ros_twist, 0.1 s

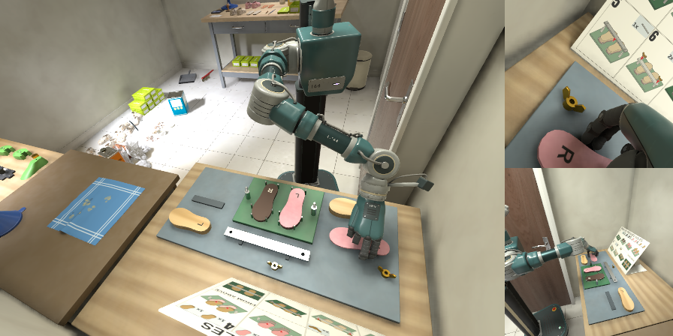R 661 34 26, 1 0 -100, 94 -35 1, 58, tips 15 9 124, 24 81 125, 6 83 125, -10 40 66, -22 39 59. Base. Camera 976 -195 647, -71 -10 -70, -2 99 -12

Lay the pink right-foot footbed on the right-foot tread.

twist: {linear: {x: 0.000, y: 0.000, z: 0.000}, angular: {x: 0.00, y: 0.00, z: 0.00}}
gripper: {position: 0.035}
thumb: {thumb_x: 0.000, thumb_y: 0.000, thumb_z: 0.000}
index: {index_x: 0.000, index_y: -0.028, index_z: 0.000}
middle: {middle_x: 0.000, middle_y: -0.010, middle_z: 0.001}
ring: {ring_x: 0.000, ring_y: 0.000, ring_z: 0.000}
little: {little_x: 0.000, little_y: 0.000, little_z: 0.000}
cmd_vel: {linear: {x: 0.000, y: 0.000}, angular: {z: 0.00}}
